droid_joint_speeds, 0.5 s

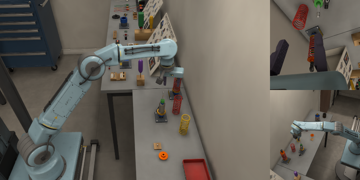R joints -41 44 -30 56 -9 97 -89, 623 292 235, 6 2 -100, -97 25 -6, 51. Torso joints 488. Camera 461 -516 918, 1 74 -67, 100 -2 -1

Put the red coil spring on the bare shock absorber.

[-0.07, 0.36, -0.35, -0.22, 0.60, -0.40, 1.60, 0.29, -0.001]
